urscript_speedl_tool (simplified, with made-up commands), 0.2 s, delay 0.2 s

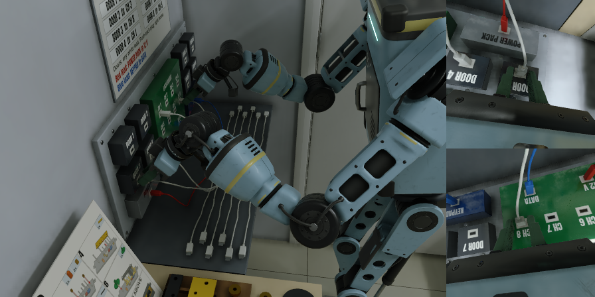R -144 636 1149, -69 71 12, -18 0 -98, 27. L -220 635 768, -70 71 12, -18 -1 -98, 27. Base. Camera 1630, -3 59 81, 100 5 0

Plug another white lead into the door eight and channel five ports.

right: speedl(in_tool([0.054, -0.078, -0.073, 0.30, 0.01, 0.32]), a=5)
right: rq_move(193)
left: speedl(in_tool([0.071, 0.040, -0.089, -0.29, -0.01, -0.29]), a=5)
left: rq_move(193)
set_base([-0.002, 0.000, 0.00])
